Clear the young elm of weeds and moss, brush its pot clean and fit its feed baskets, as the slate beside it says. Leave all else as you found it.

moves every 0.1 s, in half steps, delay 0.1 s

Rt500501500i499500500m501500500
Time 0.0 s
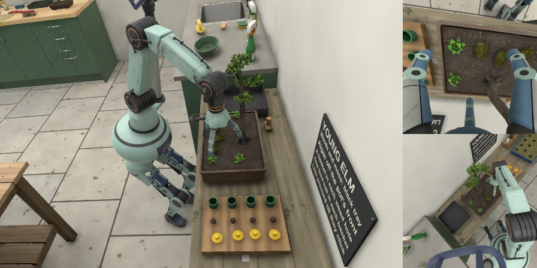C542 R499681440500600501544499590142t500418647i571541647m429541647e438590495

R494500511500502500500t500512500i490494500m510494500
R488502530500504500500
R479504554500508500500t500511499i491495499m509495499
R474506576500510500500t500507499i491495499m509495499
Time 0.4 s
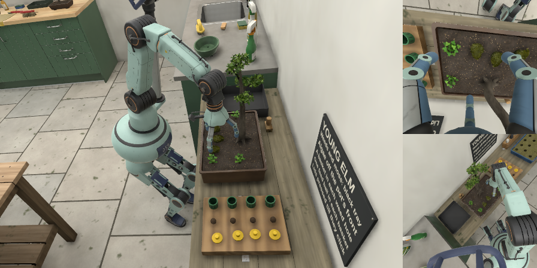C542 R496682447500600501547499588124t500430647i560535647m440535647e434588499

R473506594500510500500t500506500i490495500m510495500
R476508609500510500500t500505500i490494500m510494500
R483508619500508500500t500505500i489494500m511494500
R492510621t500507500i490494500m510494500
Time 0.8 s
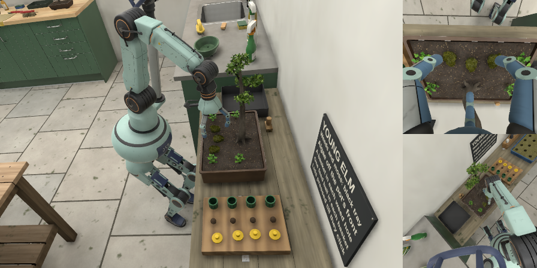C542 R491683470500600499553501585101t500438647i549528647m451528647e422584509

R502508612503502501500t500508500i490494500m510494500
R507508600503502501500t500509500i490494500m510494500
R509506584t500509500i490494500m510494500
R506504564t500509500i491495500m509495500
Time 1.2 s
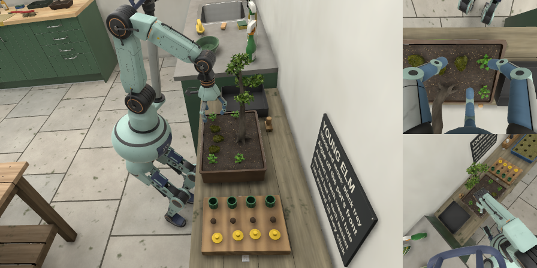C542 R492685492500600499554501584076t500448647i537522647m463521647e417583511

R504502538t500510500i496497500m504497500
R502502514t500512500i497498500m503498500
Rt500501500i498499500m502499500
Rt500510498i484491495m516491495
